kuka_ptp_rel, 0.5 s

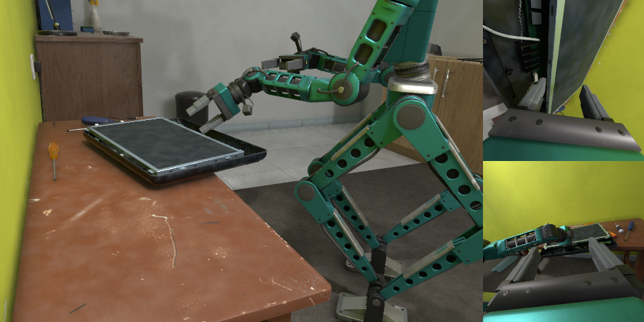R joints -2 20 -6 106 -82 58 -71, 426 -82 232, 38 92 -7, 92 -39 -7, 94. L joints 17 -5 -16 74 -48 -61 -10, 576 209 84, 66 48 -57, 30 53 79, 66. Torso joints 31. Camera 70 1226 354, 32 -89 -33, -94 -35 4

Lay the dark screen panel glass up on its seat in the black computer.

L: PTP_REL {A1 -19.36, A2 7.64, A3 2.60, A4 26.15, A5 5.79, A6 -1.60, A7 -6.93}
